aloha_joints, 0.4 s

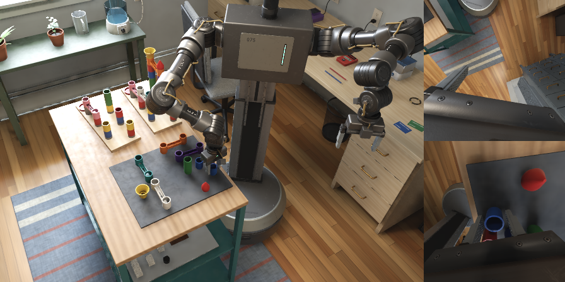R joints 75 23 -115 109 -64 -22 -50, 385 -171 42, 0 0 -100, 69 -72 0, 48. L joints 130 32 -129 91 -75 32 142, 539 329 419, 1 0 -100, 0 100 0, 110. Torso joints 857. Base. Camera 1524 -93 1368, -70 -6 -71, -11 99 3
[2.261, 0.565, -2.244, 1.591, -1.306, 0.563, 2.472, 1.00, 1.316, 0.406, -2.011, 1.900, -1.121, -0.379, -0.875, 0.44, 0.857, 0.000, 0.000, 0.000]

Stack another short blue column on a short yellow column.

[2.261, 0.565, -2.244, 1.592, -1.306, 0.563, 2.472, 1.00, 1.317, 0.405, -2.011, 1.900, -1.123, -0.378, -0.874, 0.07, 0.857, 0.000, 0.000, 0.000]
